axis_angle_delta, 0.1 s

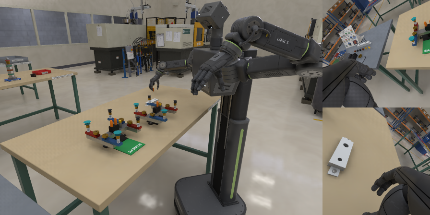R 273 -569 69, 0 2 -100, 94 33 1, 39, tips 13 13 104, 20 65 105, 5 65 105, -8 34 56, -18 33 50. L 316 471 350, 0 0 -100, -100 0 0, 81, tips 13 10 103, 18 -89 104, 3 -89 105, -11 -90 102, -24 -88 86. Base. Camera 603 1023 521, -22 -91 -36, -97 24 0

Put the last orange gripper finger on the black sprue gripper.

right position: -0.8 -7.4 -1.1; rotation: -0.02 0.02 -1.00 18.5; gripper: 3.9; thumb: 0.0 0.0 0.0; middle: 0.0 0.0 0.0; ring: 0.0 0.0 0.0; little: 0.0 0.0 0.0
left position: 0.0 0.0 0.0; rotation: 0.54 0.84 0.06 0.1
base: 0.0 0.0 0.0
